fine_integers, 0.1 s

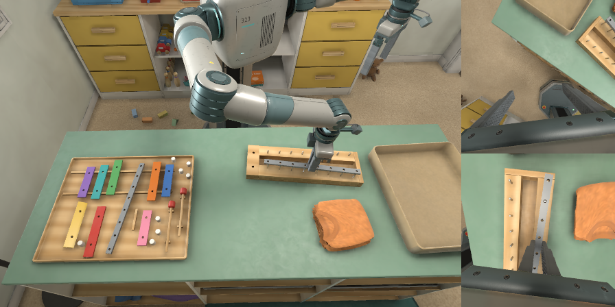R 610 -60 861, 1 1 -100, 79 -61 0, 17. L 431 334 1026, 0 0 -100, 24 -97 0, 128. Base. Camera 911 -546 1658, -50 27 -82, 49 87 -1
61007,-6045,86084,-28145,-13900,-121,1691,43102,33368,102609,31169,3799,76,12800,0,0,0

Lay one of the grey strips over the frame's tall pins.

61106,-5960,85992,-28088,-14026,-97,877,43108,33364,102606,31184,3800,78,12800,-5,8,1
